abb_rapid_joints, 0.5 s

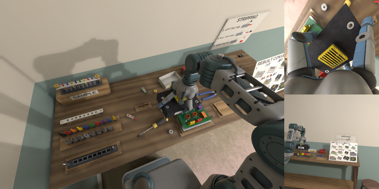R joints -16 -70 18 91 1 70 -4, 251 443 162, 0 -1 -100, 2 100 0, 124, tips 0 -67 158, 111 0 149, 0 77 157, -107 0 150. Torso joints 578. Base. Head 70 58. Camera -36 229 695, 18 50 -85, 94 -34 0
MoveAbsJ [-15.8,-69.9,18.5,91.3,0.6,70.5,-3.8], vmax, fine, tool0;
g_MoveTo 124.3;
Set_thumb [0.0,-66.6,158.3];
Set_index [111.3,0.0,148.7];
Set_middle [0.0,76.6,157.3];
Set_ring [-107.1,0.0,150.4];
Set_torso [577.6];
Set_base [0.0,0.0,0.0];
Set_head [69.9,58.0];

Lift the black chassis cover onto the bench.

MoveAbsJ [-32.8,-64.2,28.2,77.2,0.2,74.6,7.9], vmax, fine, tool0;
g_MoveTo 109.1;
Set_thumb [0.0,-47.2,157.4];
Set_index [109.4,0.0,150.5];
Set_middle [0.0,57.5,158.7];
Set_ring [-96.4,0.0,156.1];
Set_head [69.8,58.0];
